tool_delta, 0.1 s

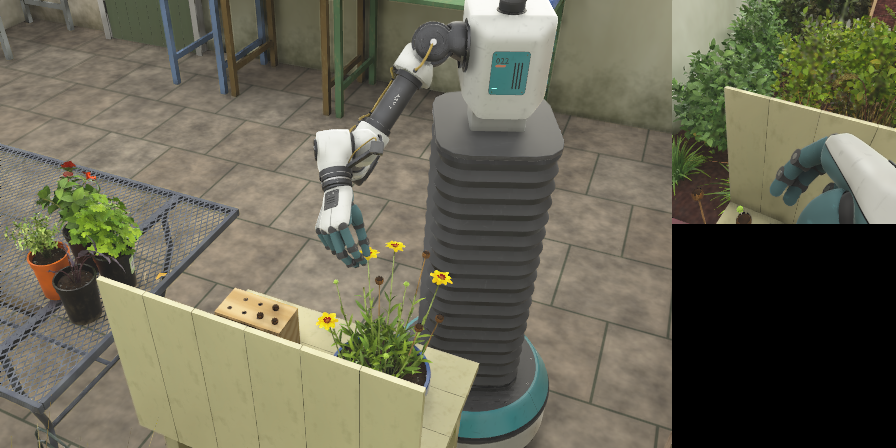R 35 827 1015, 43 85 -31, -40 -13 -91, 23, tips 14 28 124, 24 66 125, 6 66 125, -10 40 66, -22 39 60. Base. Camera 1269, -1 59 80, 100 2 0

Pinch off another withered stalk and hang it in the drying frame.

R507500519501501498499t500500500i500500500m500500499r500500500l500500500 B500500500
